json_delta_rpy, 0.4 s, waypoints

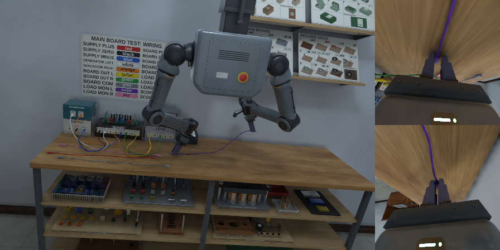R 407 -342 981, -2 -42 -91, 100 -4 0, 10. L 319 172 820, -6 42 -90, -99 -12 0, 20. Base. Camera -1277 317 1549, 94 -12 -32, -9 -99 11

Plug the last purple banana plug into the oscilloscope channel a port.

{"right": {"position": {"x": 0.0, "y": 0.1, "z": 0.0}, "grip": 0.00}, "left": {"position": {"x": 0.5, "y": 0.0, "z": -3.7}, "rotation": {"roll": 0.0, "pitch": 0.1, "yaw": 0.0}, "grip": 0.00}, "base": {"forward": -0.1, "left": 0.1, "turn_left": 0.0}}
